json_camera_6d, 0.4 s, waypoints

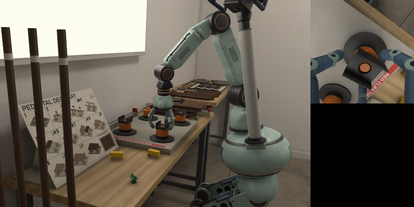R 39 102 1381, 0 96 26, -33 25 -91, 78, tips 0 -45 146, 40 23 146, -43 26 146. Base. Camera 499, 5 -97 -22
{"arm": {"position": [0.039, 0.102, 1.381], "rotation": [0.943, 0.091, -0.319, -0.332, 0.246, -0.911], "gripper": 0.078, "thumb": [0.000, -0.045, 0.146], "index": [0.040, 0.023, 0.146], "middle": [-0.043, 0.026, 0.146]}, "base": [0.000, 0.000, 0.000]}

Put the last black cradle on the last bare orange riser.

{"arm": {"position": [0.039, 0.091, 1.378], "rotation": [0.943, 0.091, -0.319, -0.332, 0.246, -0.911], "gripper": 0.076, "thumb": [0.000, -0.046, 0.146], "index": [0.040, 0.024, 0.146], "middle": [-0.040, 0.023, 0.146]}, "base": [0.000, 0.000, 0.000]}
